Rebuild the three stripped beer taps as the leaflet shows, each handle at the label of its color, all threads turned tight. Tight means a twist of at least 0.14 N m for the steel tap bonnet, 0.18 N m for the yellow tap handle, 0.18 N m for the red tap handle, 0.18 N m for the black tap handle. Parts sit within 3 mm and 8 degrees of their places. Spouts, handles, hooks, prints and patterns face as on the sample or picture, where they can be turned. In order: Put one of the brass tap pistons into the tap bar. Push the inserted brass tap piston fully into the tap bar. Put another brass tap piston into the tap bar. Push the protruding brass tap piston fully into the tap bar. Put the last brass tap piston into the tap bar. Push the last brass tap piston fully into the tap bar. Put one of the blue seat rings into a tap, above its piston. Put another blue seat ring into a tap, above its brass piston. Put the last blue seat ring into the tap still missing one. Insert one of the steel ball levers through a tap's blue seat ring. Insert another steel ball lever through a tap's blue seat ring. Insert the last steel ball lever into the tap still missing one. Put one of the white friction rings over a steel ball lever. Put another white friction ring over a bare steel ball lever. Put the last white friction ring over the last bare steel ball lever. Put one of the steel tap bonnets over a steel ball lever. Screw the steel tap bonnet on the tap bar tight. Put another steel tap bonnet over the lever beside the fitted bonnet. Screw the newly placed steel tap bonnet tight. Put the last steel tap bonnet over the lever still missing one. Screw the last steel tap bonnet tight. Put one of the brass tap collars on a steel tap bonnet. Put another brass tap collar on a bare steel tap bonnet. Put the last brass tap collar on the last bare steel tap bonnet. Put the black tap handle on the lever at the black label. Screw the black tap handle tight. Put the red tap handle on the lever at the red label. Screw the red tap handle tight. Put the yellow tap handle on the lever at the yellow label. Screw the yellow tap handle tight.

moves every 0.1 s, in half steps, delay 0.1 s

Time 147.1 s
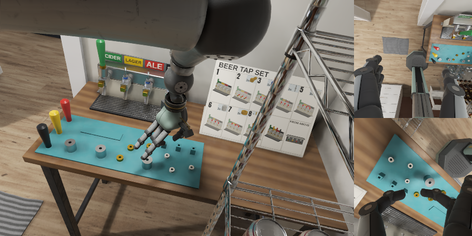C542 R513642377499600499418499443028t500476629i523602629m500522631r477603629e517524320 L357535439499600499599501483126t500576645i523426647m500426647r477426647e302453385

R517578475
R505574489
R501564496501500498500
R499548497
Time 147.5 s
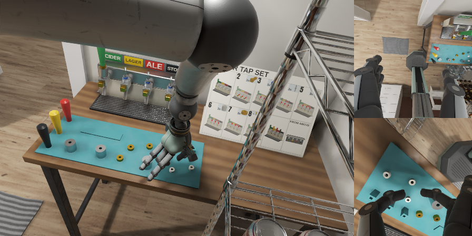C542 R517659372500600499418499443028t500476629i523602629m500522631r477603629e516529322 L357535439499600499599501483126t500576645i523426647m500426647r477426647e302453385

R498530496
R497514498
hold
hold
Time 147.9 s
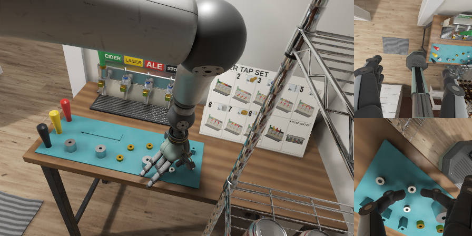C542 R517665372500600500418500443028t500476629i523602629m500522631r477603629e515533326 L357535439499600499599501483126t500576645i523426647m500426647r477426647e302453385

hold
hold
hold
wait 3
R497496501
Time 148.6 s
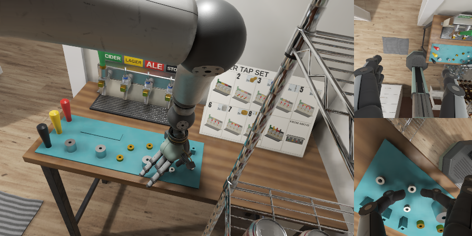C542 R517665372500600500418500443028t500476629i523602629m500522631r477603629e515533326 L357535439499600499599501483126t500576645i523426647m500426647r477426647e302453385

hold
hold
hold
R500510500
R500520500
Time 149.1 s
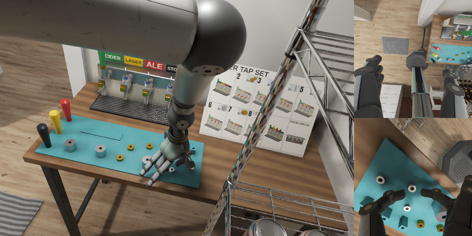C542 R517665373500600500418500443028t500476629i523602629m500522631r477603629e514534327 L357535439499600499599501483126t500576645i523426647m500426647r477426647e302453385

R500520500
R499514497
R498506499
hold
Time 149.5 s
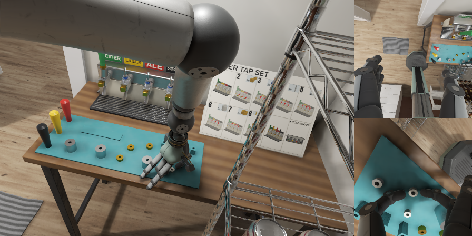C542 R517669373500600500418500443028t500476628i523602629m500522630r477603629e513536329 L357535439499600499599501483126t500576645i523426647m500426647r477426647e302453385

hold
Rt500500501
hold
Rm500500501
hold
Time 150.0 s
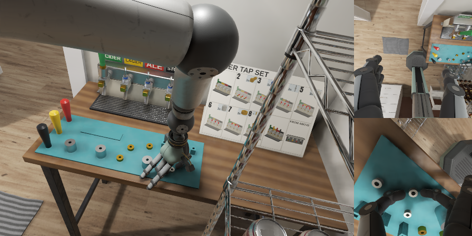C542 R517669373500600500418500443027t500476629i523602629m500522630r477603629e513536329 L357535439499600499599501483126t500576645i523426647m500426647r477426647e302453385

hold
Rt500503501m500497501
Rt500507500m500494500
Rt500510500m500491500
Rt500500499m500498499
Rt500501499i500498502m500496498r500497503
Rt500501499i500494505m500496498r500494505
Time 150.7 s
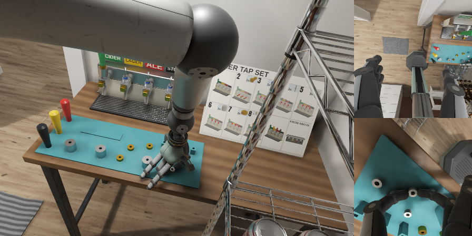C542 R517670373500600500418500443016t500482628i523602629m500516630r477603629e513536329 L357535439499600499599501483126t500576645i523426647m500426647r477426647e302453385

R498486496i500493506r500494505
R498460496t500503500i500493505m500496499r500494505
R497434505i500494505m500496499r500494505
R495418514t500504499i500493505r500494505
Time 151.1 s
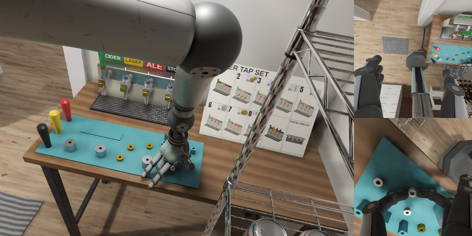C542 R517664373500600500418500443013t500483628i523594636m500514629r477596635e515532325 L357535439499600499599501483126t500576645i523426647m500426647r477426647e302453385

R491412530i500493504m500495499r500494504
R489416548i500495503
R488426567t500504498i500495503r500497502
R484434581i500494503m500494497r500496503
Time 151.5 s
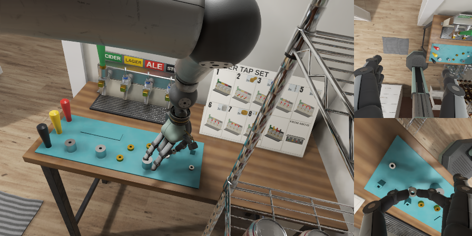C542 R516646381500600500418500443012t500483628i523587640m500513630r477589640e516526324 L357535439499600499599501483126t500576645i523426647m500426647r477426647e302453385

R482438587
R483438588i500496502r500499501
R483440585i500496502r500502499e476480574
R483440585
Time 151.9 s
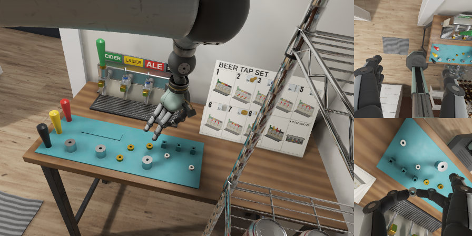C542 R513633400500600500418500443012t500484628i523582644m500513630r477587642e512523338 L357536439499600499599501483126t500576645i523426647m500426647r477426647e302453385

R483440585
R482440587
R483444588
R487452590501500498500
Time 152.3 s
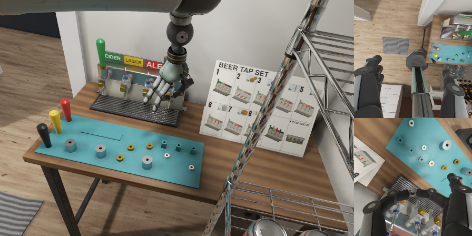C542 R509620419500600500418500443012t500484628i523579645m500513630r477589640e505519353 L357535439499600499599501483126t500576645i523426647m500426647r477426647e302453385

R491466584
R496486573
R499500558
R503506538
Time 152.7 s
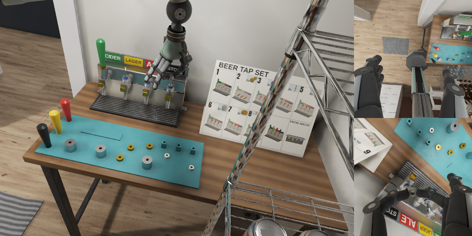C542 R508615435500600500418500443012t500484628i523579645m500513630r477589640e495519366 L357535439499600499599501483126t500576645i523426647m500426647r477426647e302453385

R503506521
hold
hold
R498496496501500498500
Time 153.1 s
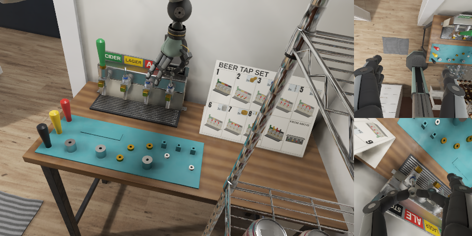C542 R509617442500600500418500443012t500484628i523579645m500513630r477589640e487522374 L357535439499600499599501483126t500576645i523426647m500426647r477426647e302453385

hold
hold
hold
hold
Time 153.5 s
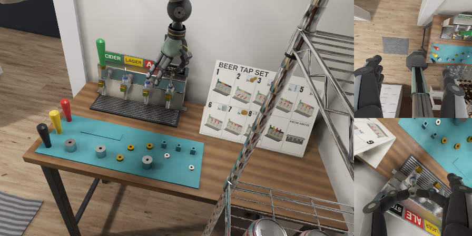C542 R509616442500600500418500443012t500484628i523579645m500513630r477589640e487522374 L357535439499600499599501483126t500576645i523426647m500426647r477426647e302453385

hold
R496498492
hold
R497498493
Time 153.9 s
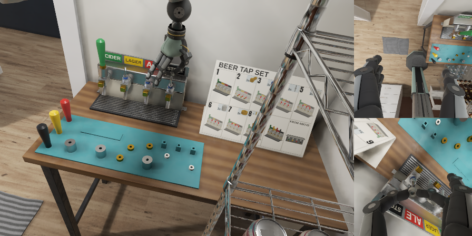C542 R509617441500600500418500443012t500484628i523579645m500513630r477589640e488522373 L357535439499600499599501483126t500576645i523426647m500426647r477426647e302453385

hold
hold
hold
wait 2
R497500498
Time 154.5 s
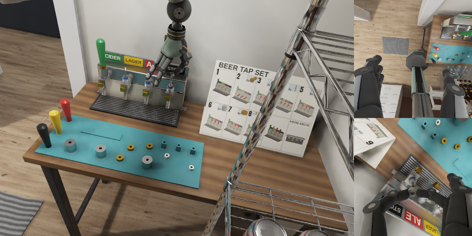C542 R509617441500600500418500443012t500484628i523579645m500513630r477589640e488522373 L357535439499600499599501483126t500576645i523426647m500426647r477426647e302453385

R497504501
R497506501
R497506498
R496508495
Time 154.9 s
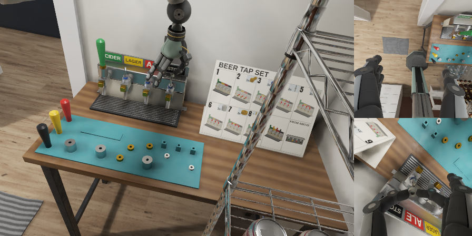C542 R509618442500600500418500443012t500484628i523579645m500513630r477589640e487523374 L357535439499600499599501483126t500576645i523426647m500426647r477426647e302453385

R497508493
hold
hold
hold
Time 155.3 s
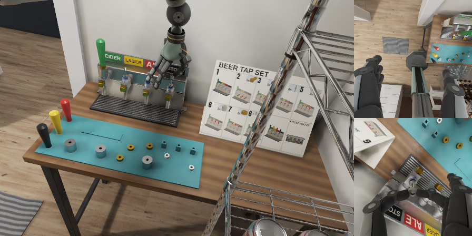C542 R509620442500600500418500443012t500484628i523579645m500513630r477589640e487524374 L357535439499600499599501483126t500576645i523426647m500426647r477426647e302453385

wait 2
R498514496
R498530496
R495530497
R495520497
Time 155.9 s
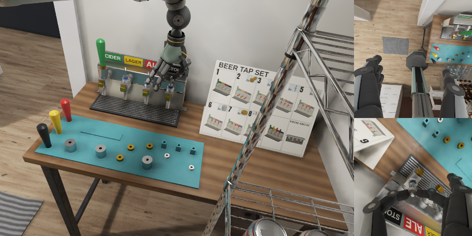C542 R509624442500600500418500443012t500484628i523579645m500513630r477589640e485527375 L357535439499600499599501483126t500576645i523426647m500426647r477426647e302453385

R496508495
hold
hold
hold
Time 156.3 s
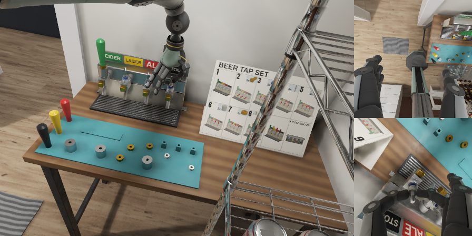C542 R509626442500600500418500443012t500484628i523579645m500513630r477589640e485528376 L357535439499600499599501483126t500576645i523426647m500426647r477426647e302453385

hold
Rt500503499i500499500m500495498
Rt500501500m500498500
Rt500499500i500501500m500501500
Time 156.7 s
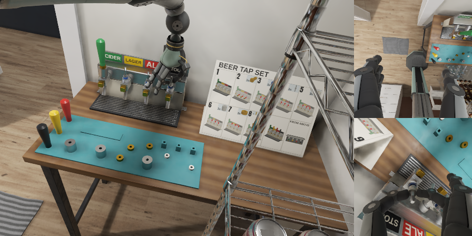C542 R509626442500600500418500443012t500484628i523578645m500513630r477589640e485528375 L357535439499600499599501483126t500576645i523426647m500426647r477426647e302453385

Ri500501500
Rt500499499m500501499
Rt500499500
Rt500496500m500503500
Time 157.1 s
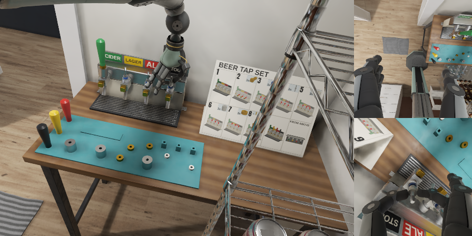C542 R509626442500600500418500443015t500482628i523579645m500515630r477589640e485528375 L357535439499600499599501483126t500576645i523426647m500426647r477426647e302453385

Rt500493500i500508496m500507500r500504497
Rt500495500i500513492r500507495
Ri500514492r500510492
Ri500512491
